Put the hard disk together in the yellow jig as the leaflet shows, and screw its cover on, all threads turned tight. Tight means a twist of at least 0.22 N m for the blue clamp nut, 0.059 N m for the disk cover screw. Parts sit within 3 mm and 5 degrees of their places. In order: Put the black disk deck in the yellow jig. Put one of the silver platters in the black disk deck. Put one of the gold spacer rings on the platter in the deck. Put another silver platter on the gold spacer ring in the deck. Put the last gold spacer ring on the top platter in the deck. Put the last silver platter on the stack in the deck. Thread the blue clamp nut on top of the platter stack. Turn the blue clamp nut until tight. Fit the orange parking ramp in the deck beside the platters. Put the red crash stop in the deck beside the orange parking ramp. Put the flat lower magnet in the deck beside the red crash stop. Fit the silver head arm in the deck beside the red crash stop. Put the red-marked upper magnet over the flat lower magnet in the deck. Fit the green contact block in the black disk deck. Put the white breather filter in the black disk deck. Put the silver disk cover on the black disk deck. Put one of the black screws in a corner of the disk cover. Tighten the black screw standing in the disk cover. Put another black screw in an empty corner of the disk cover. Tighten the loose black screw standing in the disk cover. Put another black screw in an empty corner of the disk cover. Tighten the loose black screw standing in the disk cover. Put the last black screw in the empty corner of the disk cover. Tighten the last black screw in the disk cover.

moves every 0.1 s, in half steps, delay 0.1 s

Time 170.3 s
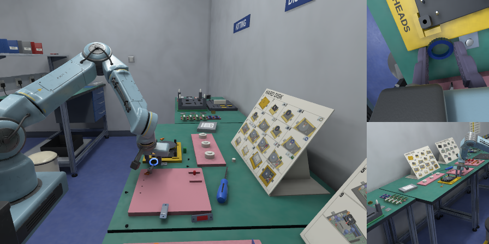C517 R470592439499591542600504493035e422497461

R504460500500498500500
R508458512497492497500
R510462522495478491500
R510468526492464483500e474460484
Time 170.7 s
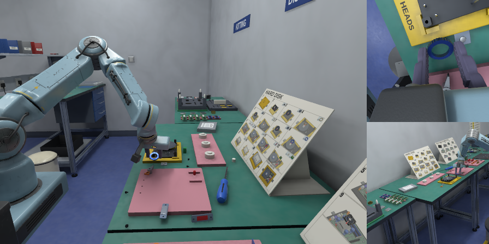C517 R471585439499591541600503495035e419491459

R514478528489452480500e482448468
R515486531488444477500e489446456
R517490532486438476500e494452454
R516488529486438478500e501458454
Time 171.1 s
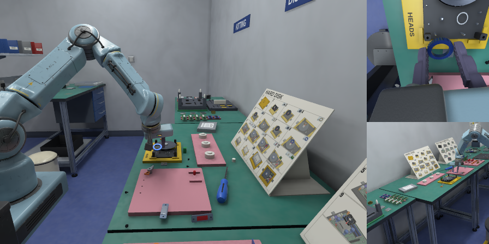C517 R473580445499594534595490529035e415481453

R514490528487438481500e509462449
R515492531487436481500e515466447
R515496531486436483500e519476452
R515500531487436485500e524486460
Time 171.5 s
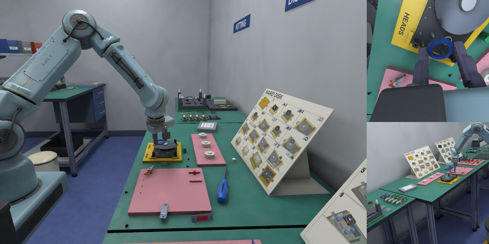C517 R477578452500597523569484571035e417473442

R516504529488436488500e528496467
R516506529488436488500e530502472
R516510529487436490500e535508476
R516510529485436493500e539512476
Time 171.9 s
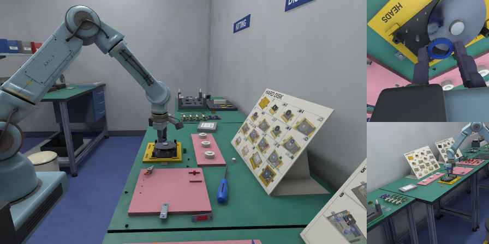C517 R480579458501599513525488596035e423472435

R516510529486438496500e542518475
R514512528488442497500e544520476
R512514523490454498500e539522480
R510514517494468499500e532520488
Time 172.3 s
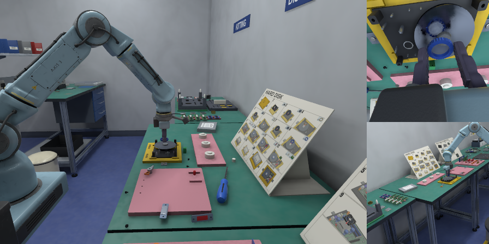C517 R483582465501600502479498598035e432475430

R507510510496484498500e518512493
hold
R498500499500498500500
hold
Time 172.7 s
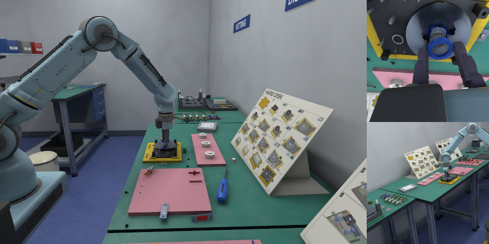C517 R484583467502600499465501594035e436478428

hold
R500502500
R500506500
R500508500503502499500
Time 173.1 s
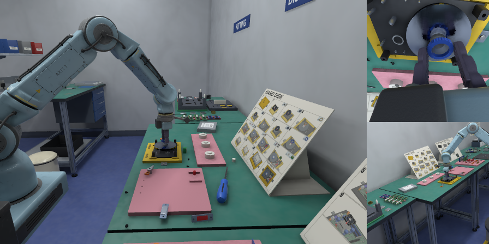C517 R484584467501600499464501593035e436478428

R498510499e509502489
R499510497503500499500e511504485
R501510498503500499500e511504490
R500510500e510504491
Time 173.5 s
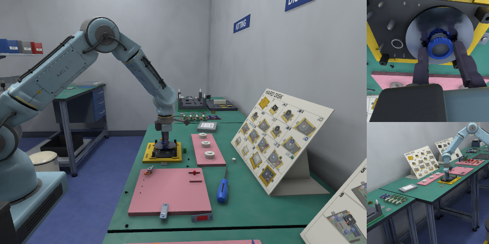C517 R484586467502600501465500594035e438479427

R500510500e510506493
R500510500e509506495
Re505504498
R500500500
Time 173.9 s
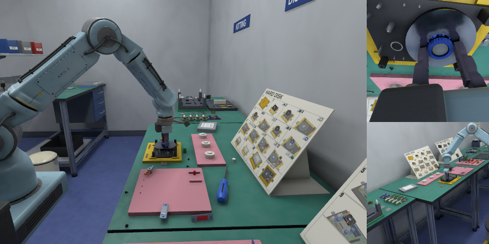C517 R484587467502600502464499593035e440480425

hold
hold
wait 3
R496500500497528501500e498500505
R490502498494560504500
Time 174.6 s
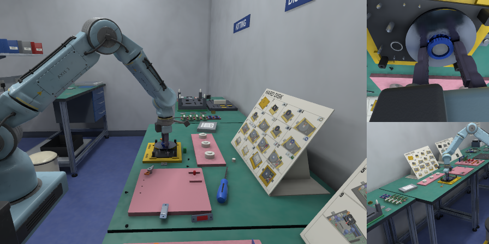C517 R484587467502600501467499594035e440480425

R487502499494586504500
R484502502497602501500
R485504504498612499500
R485504509497614501500
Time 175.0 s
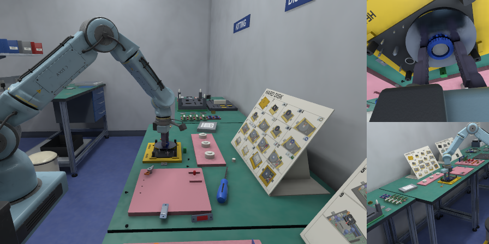C517 R481587467501600499533500594035e436479429

R487504510497612501500
R490504513497612501500
R492504514497612501500
R496506514497612501500
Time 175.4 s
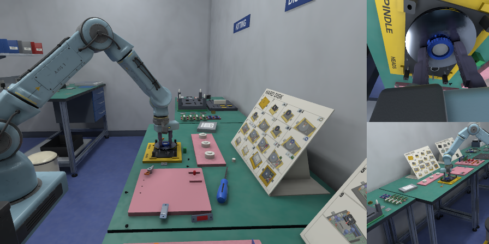C517 R479587469501600499593500537035e429479438

R501506513499612502500
R502506514499612502500
R505506513499614502500
R509508510499612502500e476530548
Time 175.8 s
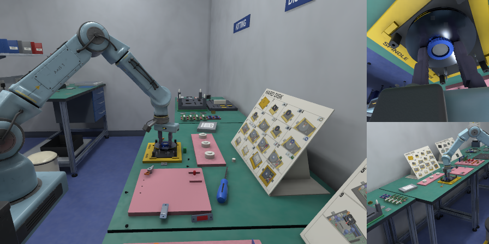C517 R479587473501600500589499455035e423481447

R512508508499612502500
R514508504499614502500
R515508500499614502500
R517510497499614502500
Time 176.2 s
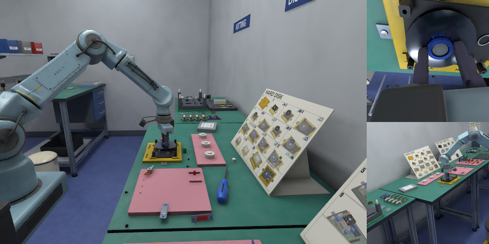C517 R482587475501600500526500403035e418487456

R516510494499614502500
R516510489499612502500
R513510486497612501500
R512510483497612501500e485546537
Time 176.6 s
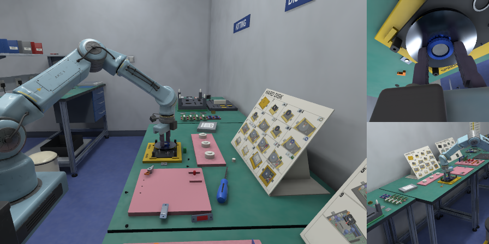C517 R485586475501600501454501411035e415494464

R509512480497612501500e485550537
R505512478497612501500e487548534
R504512477497612501500e486548531
R500512476496612500500
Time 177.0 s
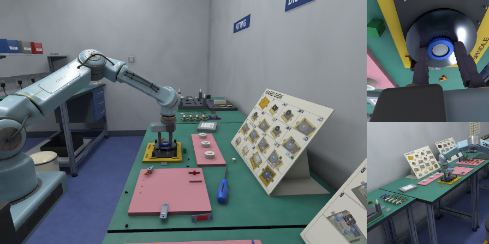C517 R487586472501600501401501487035e412503471

R497512477496612500500
R495512478496612498500
R491512481496614498500
R490512483496612500500
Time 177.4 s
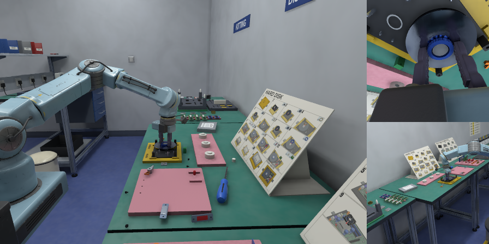C517 R486586468501600501424500565035e408512476

R489512484496598500500e482558525
R492512488496582500500
R496512489494560499500
R498512490494538499500
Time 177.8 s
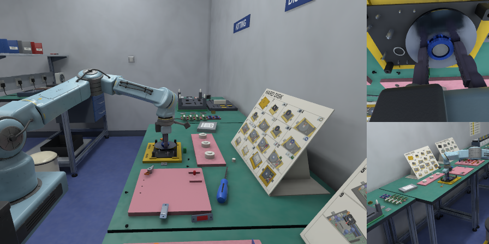C517 R483586467500600501482499598035e404521480

R501512492496518498500
hold
R504512491496502500500
hold
hold
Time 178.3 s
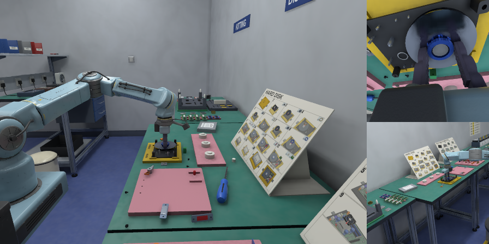C517 R482586467501600500494500600035e403523481

R502504495496500498510
R502498495497496497508
R507496494497472497500
R509496500498442499500
R514498504498416499500
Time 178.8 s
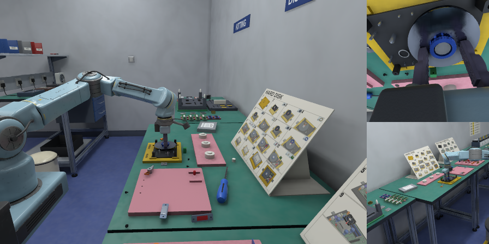C517 R483586466502600500485501599043e403522481

R516500509498398499500
R514500513500388500500e523458478
R512500516499386502500
R509498519500388500500
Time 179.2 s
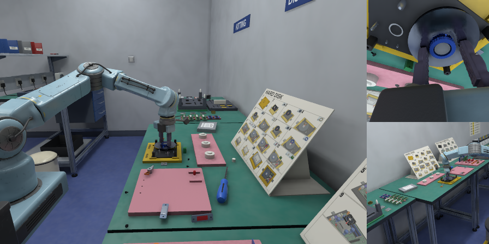C517 R486586468502600499423502564043e407513477

R504498520500388500500
R500498520500388500500
R497500521500388500500
R494498519500388500500
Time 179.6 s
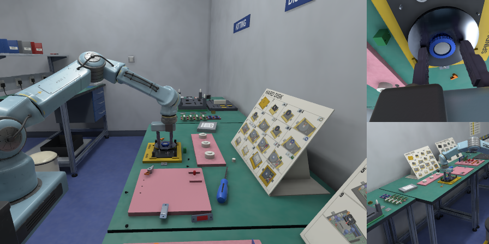C517 R487586472502600500401502485043e411503471

R487498518500388500500e509466475
R485498515500388500500
R482500512499388502500
R482498505500390500500
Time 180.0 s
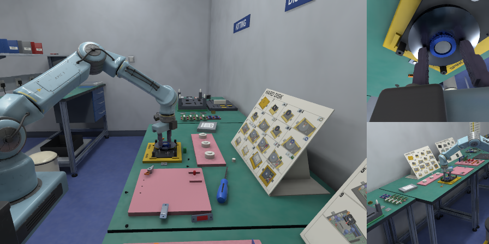C517 R485586476502600501446501416043e414495465

R479498504500388500500
R478498499498388499500
R480500495498388499500
R482498492500388500500
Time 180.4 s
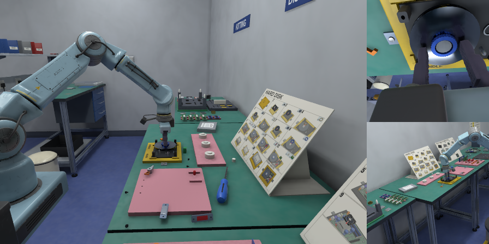C517 R481586476501600500527500404043e417487457

R486498487500388500500
R489498484500388500500e520476461
R490500483500388500500
R496500480500386500500
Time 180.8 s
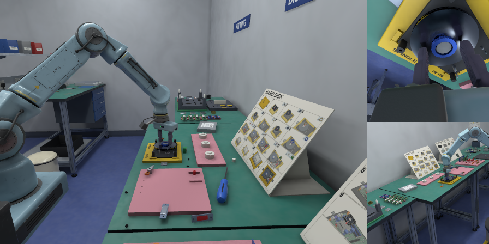C517 R478586474501600499590499456043e421481448

R501500478500388500500
R504498482500390500500
R506498483498388499500
R512500483498388499500
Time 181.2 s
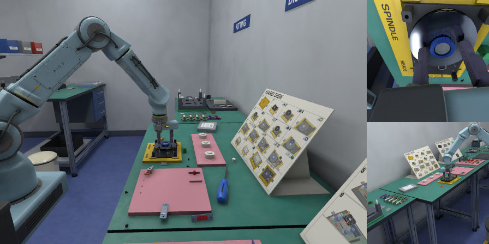C517 R478586470501600499592500539043e427478439

R516500488500388500500
R519498491500390500500
R518498493500392500500e530506467
R517500497500402500500
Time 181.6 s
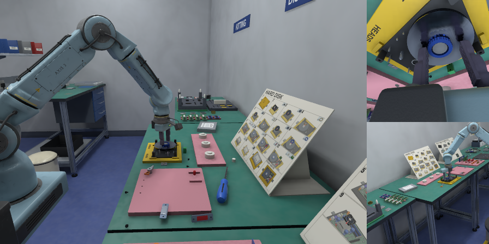C517 R481586467502600499532501595043e435477430

R515500500500418500500
R513500501500442500500
R507502503500464500500e521510479
R502502501500482500500e516508483
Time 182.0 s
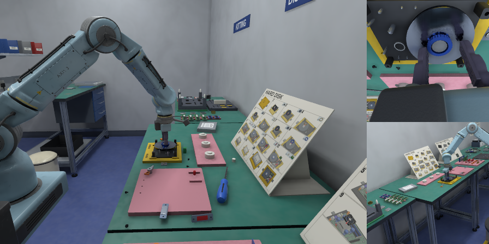C517 R484586466502600499471501596043e440479425

hold
hold
R499500502
R500500500500500500496
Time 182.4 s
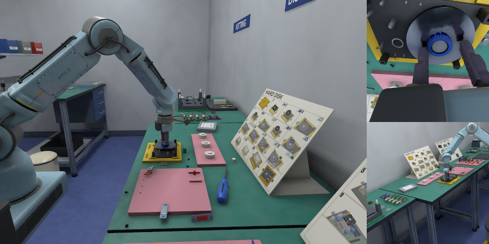C517 R484586467502600499464501593043e442480422

R500506500499500502500
R498510499498500504460e511510494
R500508500499500502461
R500508500
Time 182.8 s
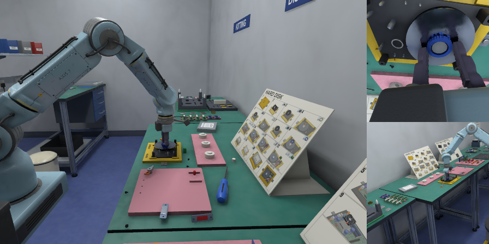C517 R484586467501600499463501593033e443481422

hold
R502508496498506499500
R496510494497530501500
R492510494499558502500
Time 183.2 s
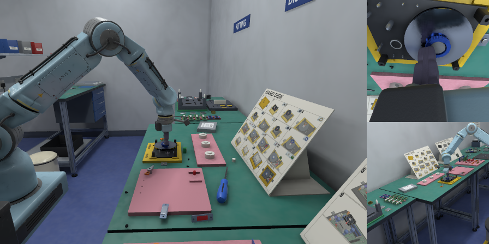C517 R484586467501600499467501594000e443481422

R486510496500584500500
R484512497498604499500
R482512501497612501500
R483512503499614502500
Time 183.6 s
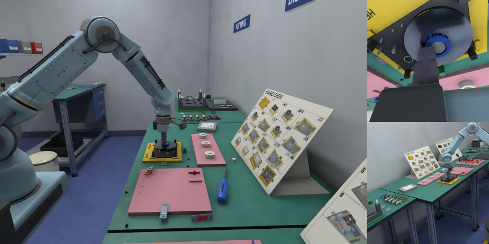C517 R481586467501600499532500595000e438479426

R483512508499616502500
R484512511497614503500
R488514512498614504500
R492514514499614502500
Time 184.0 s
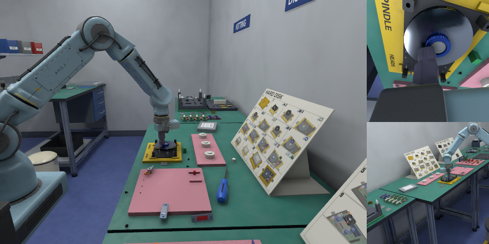C517 R479586469501600499592500539000e432478434

R495514515499614502500
R497514516498614504500
R502514516498614504500e474524552
R504516515499614502500
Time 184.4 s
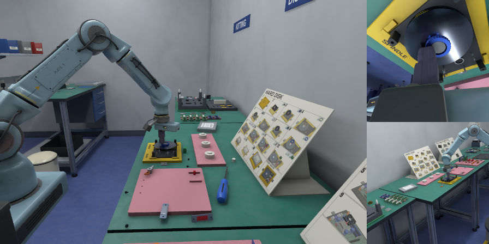C517 R479586472500600500590500456000e426480443

R508516512499614502500
R509516509499594502500
R504516506499548502500
hold
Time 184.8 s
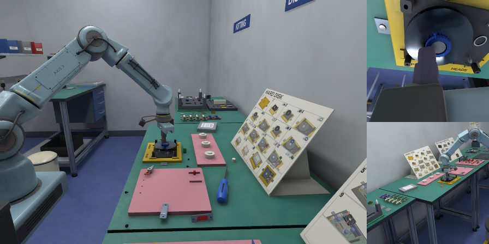C517 R481586474501600500539500408000e421484452

hold
R502502501500500500500
hold
hold
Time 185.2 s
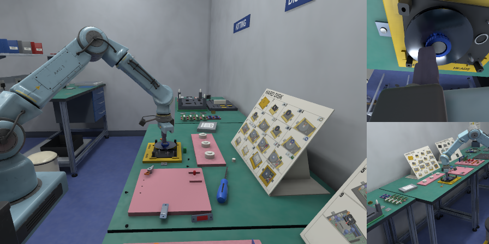C517 R481586474500600500537500407000e420484452

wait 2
R497502503500500500537
R495500506498496499500
R491500505498472499500
R489500500500444500500
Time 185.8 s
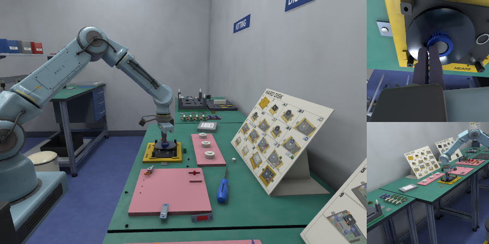C517 R481586475501600500538499408008e420484453

R489498491500418500500
R490498487500400500500
R489498486500392500500
R492498483500390500500
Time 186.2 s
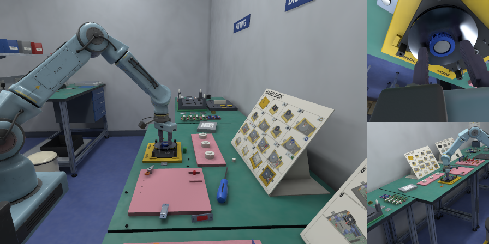C517 R478586474501600499582499443043e423481447

R497500481500390500500
R502498481500390500500
R505498480500390500500
R508500482500390500500
